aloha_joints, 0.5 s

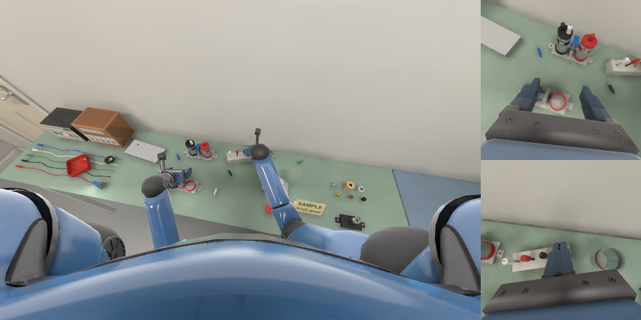R joints -21 8 96 -9 -65 -167, 601 -52 103, 64 9 -76, 15 -99 1, 2. L joints 17 -20 134 11 -76 164, 431 280 158, 64 0 -77, 0 -100 0, 78. Torso joints 803. Base. Camera 98 1 832, 51 1 -86, 2 -100 0
[0.300, -0.345, 2.338, 0.196, -1.319, 2.864, 0.83, -0.363, 0.140, 1.675, -0.159, -1.129, -2.909, 0.02, 0.803, 0.000, 0.000, 0.000]

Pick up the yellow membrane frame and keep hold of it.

[0.300, -0.346, 2.338, 0.196, -1.319, 2.864, 0.83, -0.384, 0.019, 2.025, -0.209, -1.369, -2.858, 0.00, 0.803, 0.000, 0.000, 0.000]
